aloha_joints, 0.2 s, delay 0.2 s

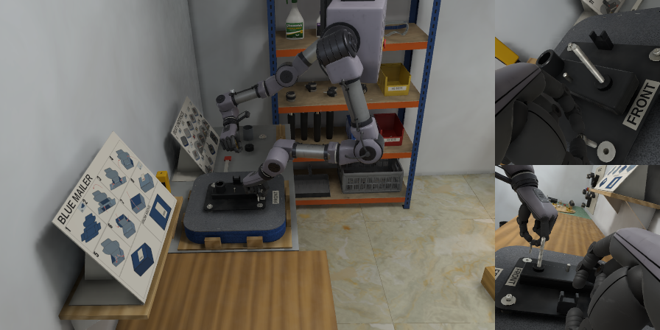R joints 42 -12 29 52 -90 -83, 467 35 195, -42 34 -84, 5 93 35, 11, tips 15 28 108, 22 64 110, 5 43 74, -11 40 66, -27 38 59. L joints -26 2 113 13 -51 -18, 323 253 145, 0 0 -100, -96 26 0, 0, tips 15 -33 108, 21 -53 109, 5 -45 63, -12 -43 56, -28 -40 51. Torso joints 647. Base. Camera -137 1562 1143, 30 -80 -52, -95 -31 -7
[-0.449, 0.042, 1.973, 0.229, -0.898, -0.320, 0.00, 0.015, -0.033, 0.108, 0.021, -0.053, 0.109, 0.005, -0.045, 0.063, -0.012, -0.043, 0.056, -0.028, -0.040, 0.051, 0.740, -0.207, 0.507, 0.908, -1.570, -1.441, 0.11, 0.015, 0.028, 0.108, 0.022, 0.064, 0.110, 0.005, 0.043, 0.074, -0.011, 0.040, 0.066, -0.027, 0.038, 0.059, 0.647, 0.000, 0.000, 0.000]

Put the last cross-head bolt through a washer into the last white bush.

[-0.450, 0.035, 1.941, 0.230, -0.868, -0.332, 0.00, 0.016, -0.038, 0.106, 0.021, -0.047, 0.106, 0.005, -0.045, 0.063, -0.012, -0.043, 0.055, -0.027, -0.040, 0.051, 0.740, -0.207, 0.507, 0.908, -1.570, -1.440, 0.12, 0.015, 0.028, 0.108, 0.023, 0.064, 0.110, 0.005, 0.043, 0.074, -0.011, 0.040, 0.066, -0.027, 0.038, 0.059, 0.647, 0.000, 0.000, 0.000]
